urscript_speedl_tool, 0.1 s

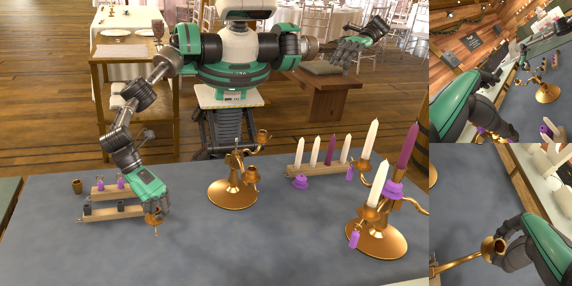R -134 618 720, -1 100 3, 85 3 -53, 23, tips 15 24 124, 24 62 126, 6 62 125, -10 41 58, -21 40 53. L 431 323 1128, -37 87 -34, 63 50 59, 96, tips 15 12 123, 21 -106 124, 4 -106 125, -13 -107 122, -28 -104 102. Base. Camera 716, 2 49 87, 100 -4 0

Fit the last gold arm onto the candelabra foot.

speedl(in_tool([0.015, -0.008, -0.136, -0.02, 0.04, 0.08]), a=5) # right
rq_move(234) # right
set_thumb([0.000, 0.000, 0.000]) # right
set_index([0.000, 0.000, 0.000]) # right
set_middle([0.000, 0.000, 0.000]) # right
set_ring([-0.010, 0.007, -0.014]) # right
set_little([0.000, 0.000, 0.000]) # right
speedl(in_tool([0.000, 0.000, 0.000, 0.00, 0.00, 0.00]), a=5) # left
rq_move(0) # left
set_thumb([0.000, 0.000, 0.000]) # left
set_index([0.000, 0.000, 0.000]) # left
set_middle([0.000, 0.000, 0.000]) # left
set_ring([0.000, 0.000, 0.000]) # left
set_little([0.000, 0.000, 0.000]) # left
set_base([0.000, 0.000, 0.00])
